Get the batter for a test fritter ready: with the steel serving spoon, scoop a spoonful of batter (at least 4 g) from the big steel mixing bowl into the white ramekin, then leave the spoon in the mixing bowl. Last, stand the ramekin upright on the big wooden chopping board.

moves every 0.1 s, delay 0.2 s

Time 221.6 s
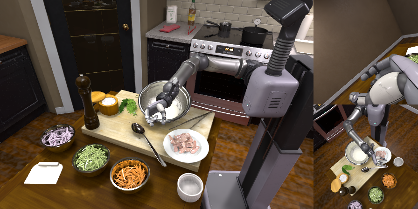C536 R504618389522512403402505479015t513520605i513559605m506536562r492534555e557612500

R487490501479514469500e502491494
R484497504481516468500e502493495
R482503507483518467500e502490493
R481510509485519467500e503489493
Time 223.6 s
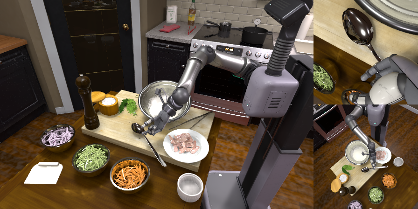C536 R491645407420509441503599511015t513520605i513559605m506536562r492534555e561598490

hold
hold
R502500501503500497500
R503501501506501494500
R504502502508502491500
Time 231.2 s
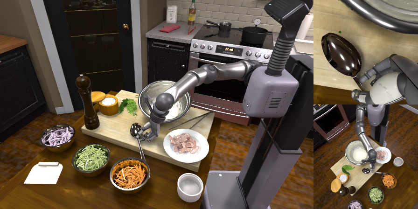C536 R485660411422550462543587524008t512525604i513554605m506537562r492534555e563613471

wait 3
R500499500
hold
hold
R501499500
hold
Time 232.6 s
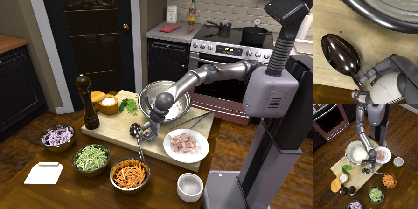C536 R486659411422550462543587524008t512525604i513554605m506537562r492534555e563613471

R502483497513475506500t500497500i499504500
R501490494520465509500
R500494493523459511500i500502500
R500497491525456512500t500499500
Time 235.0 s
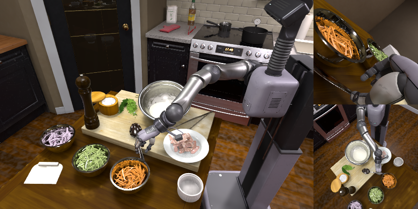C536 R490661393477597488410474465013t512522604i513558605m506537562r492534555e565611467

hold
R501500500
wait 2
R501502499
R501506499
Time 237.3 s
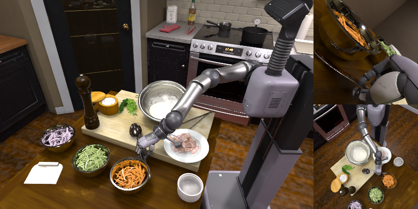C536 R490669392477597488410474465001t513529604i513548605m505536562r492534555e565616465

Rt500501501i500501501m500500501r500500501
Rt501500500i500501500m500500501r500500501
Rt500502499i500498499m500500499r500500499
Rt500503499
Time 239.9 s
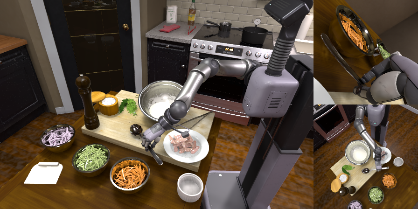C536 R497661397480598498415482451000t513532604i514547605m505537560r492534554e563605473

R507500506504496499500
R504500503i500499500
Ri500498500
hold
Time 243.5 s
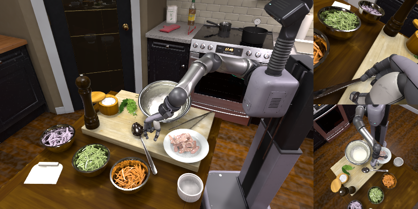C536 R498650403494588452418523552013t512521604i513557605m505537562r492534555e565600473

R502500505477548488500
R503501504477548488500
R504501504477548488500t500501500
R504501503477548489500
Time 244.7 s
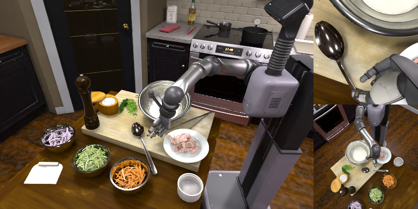C536 R498652407432559457544580540005t513527604i513553604m505537561r492534555e564603471

R499505505
R500502503500501500500t500496501
hold
hold
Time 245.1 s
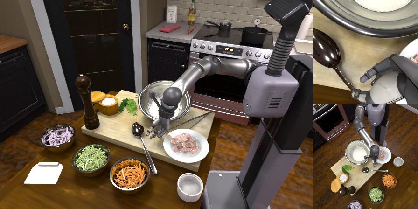C536 R497654409429558460549581532008t512525605i513555605m505537562r492534555e564603473

hold
R499501501500500501500t500504499i500498499
R498502502t501508498i501494499m500500499r500500499
R495505503499501502500t500503500i500499500m500500501r500500501
R493506504499502502500t500505499i500496499m500500499r500500499
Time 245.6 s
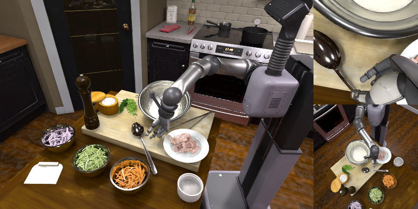C536 R497654409429558461549581532007t513526604i513554605m505537562r492534555e564603473

R492508505499503503500t500507498i501493498m500500497r500500498
R491508506499503503500t500499500i500500501m500500501r500500501
R492508505t500502500i500498500m500500501r500500499
R492507505499502502500t499493502i499504502r500500502
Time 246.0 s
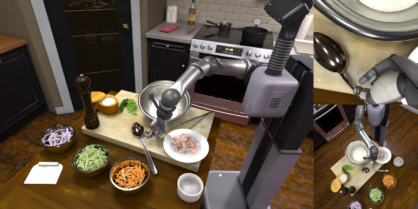C536 R493657411426556462547583530000t513533603i514548604m505537560r492534554e563605474

R494506503t500495501m500500501
R496505501499501501500r500500501
R498504500i500501500
hold
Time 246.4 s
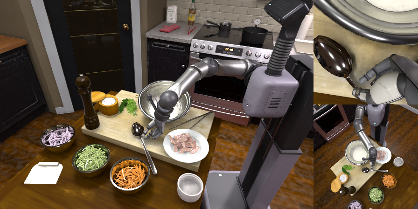C536 R491660412424554463546584528004t513527604i513552606m505536562r492534556e563607474

R500501500
hold
hold
hold
R500500499
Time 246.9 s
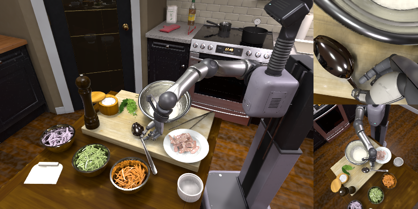C536 R490660412424554463546584528005t513526604i513552605m505536563r492534556e562607474

R499500498
R498500498
R497499498
R497499498
R497499498
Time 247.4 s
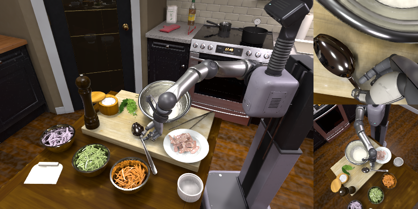C536 R490661412424554463546584528005t513526604i513552605m505536563r492534556e563608473

hold
hold
hold
hold
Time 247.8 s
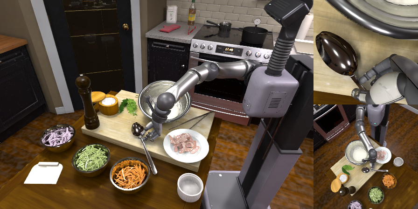C536 R489661411424554463546584528005t513526604i513552605m505536563r492534556e563610471

Rt500505500i501495500
hold
Ri501495500
Rt500504500i500499500
Rt500504500
Rt500504500
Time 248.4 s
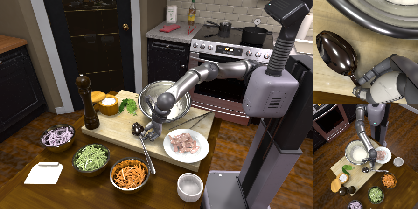C536 R489661411424554463546584528000t513531604i514548606m505536563r492534556e563610471

Rt500504500
Rt500502499i500495499
Rt500505498i501491497m500500498r500500498
Rt501509496i502487495m500500497
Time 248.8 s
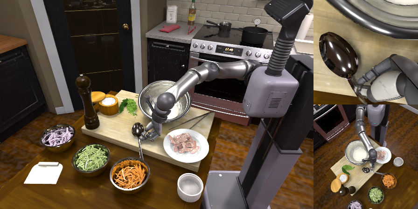C536 R489661411424554463546584528000t513535604i514548606m505536563r492534556e563610471

R501498500r500500497
R501497500t500502499i500497499m500500497
R501495500m500500497r500500498
R502494501t500501499i500498499r500500498
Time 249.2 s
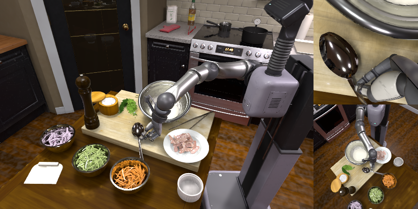C536 R489661411424554463546584528000t513536604i514544605m505537560r492534553e563610471

R502493501m500500498r500501498
R502494501
R502495500
Rt500499501i500500501m500500506r500499505
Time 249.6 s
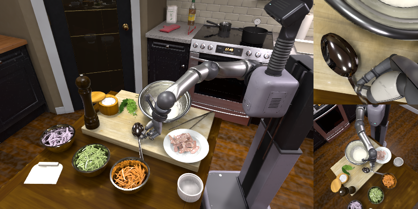C536 R489659412424554463546584528000t513535604i514544605m506537557r492534551e563609471

Rt500501501i500499501
Rt500502501i500497500
Rt500501499i500497499m500500501
Rt500507498i501492498m500500499r500500499
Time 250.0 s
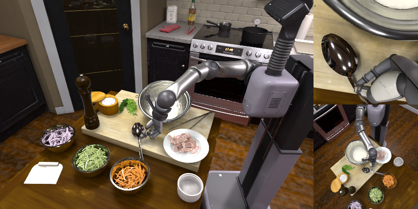C536 R489658412424554463546584528000t513534604i514545606m506536561r492534554e563608471

Rt501509497i502491497m500500498r500500498
R500500501500501500500t501505498i501495498
R500500501500502501500t501497500i500503500m499500500r500500501
R500501502500503501500t500492500i498508500m500500501
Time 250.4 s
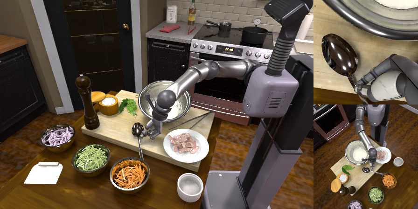C536 R489658412424554463546584528000t512535604i514543605m506537561r492534554e563608471

R499502502500504500500t500492500i499508500
R499502503500504500500m500500501
R499503502500504500500
R499503502
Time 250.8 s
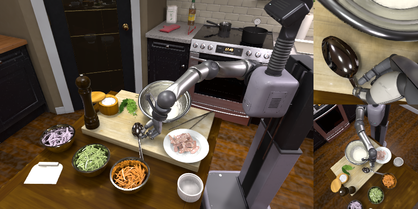C536 R488659413423554466547584525003t512528604i513551605m505537562r492534555e563609471

R499504501500502500500
R498503500
R497503499
R497501499
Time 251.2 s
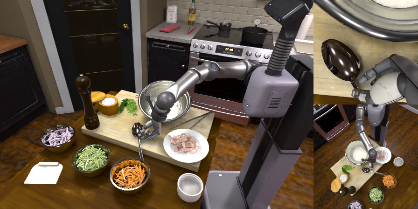C536 R488660413422553468548584524005t513527604i513551605m505537562r492534555e563609471

R496500499
R497499499
R498499499
hold
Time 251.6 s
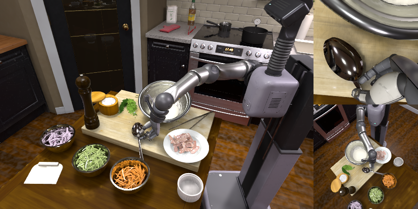C536 R486661413422554468548584524005t513527604i513551605m505537562r492534555e564612468

hold
R500499500
hold
hold
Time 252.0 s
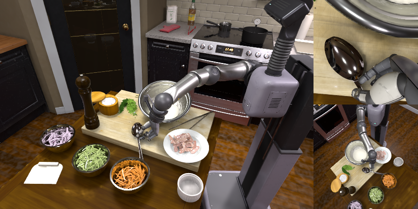C536 R486661413422554468548584524005t513527604i513552605m505537562r492534555e564613467

hold
hold
R501500499
R500500499
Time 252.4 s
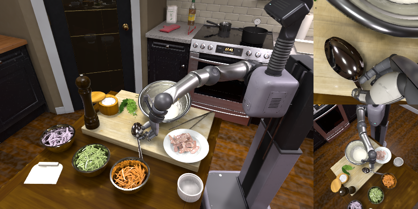C536 R485661413422554468548584524005t513527604i513552605m505537562r492534555e564613467

hold
hold
hold
hold
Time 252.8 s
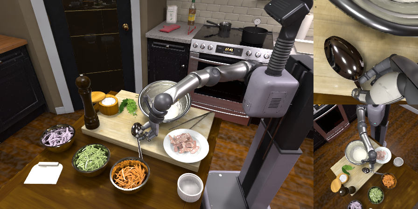C536 R485661413422554468548584524005t513527604i513552605m505537562r492534555e565614466

Rt500501500i500498500
Rt500504499i500496499m500500498r500500498
Rt500501500i500499500m501500500r500501500
Rt500503499i500496499m500500499r500500499
Rm500500498r500500498
hold
Rt500502500m500500497r500500498
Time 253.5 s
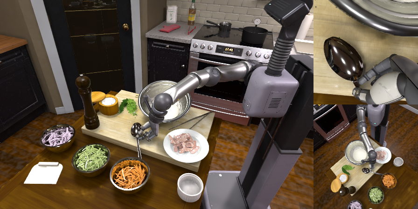C536 R485661413422554468548584524001t513529604i513549605m506537561r492534555e565614466

Rr500501498
Rm500500498
Rt500498501i500503501m500500504r500500503
Rr500499504
hold
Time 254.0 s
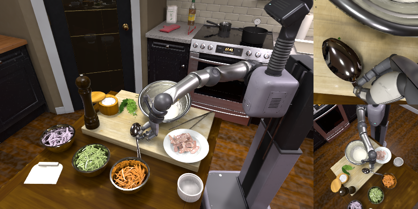C536 R485661413422554468548584524000t513531603i514547604m505537558r492535551e565614466

hold
R503497500
R505494501
R507486502
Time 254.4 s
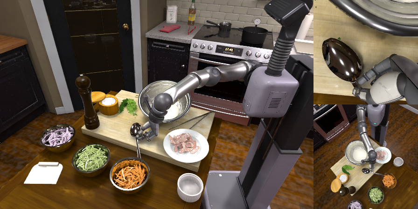C536 R485661413422554468548584524001t513529604i514549605m505537562r492534555e565614466

R508480501501497501500t500496500i499504500
R506479499506487503500
R503483496513475505500t500496500i499504500
R499489494519464508500t500496500i500504500
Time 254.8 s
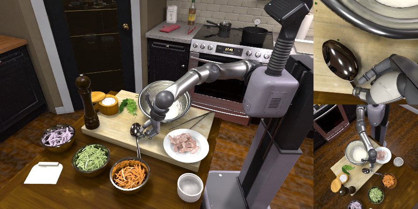C536 R487657413422553468548584525002t513529604i514550605m505537562r492534555e564609469

R497494493522458510500t500496500i500504500
R497497492524455511500
R496498491525454511500
R497498490526454512500
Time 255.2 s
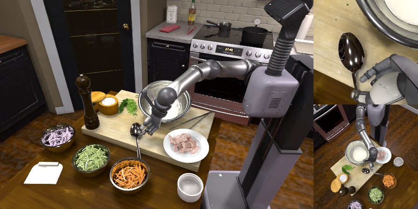C536 R487653411432555451526580554010t512524604i513555605m505537562r492534555e564607470

R497499489527454512500
R498499488527454513500
R498500488527455514500
R498500487527455514500
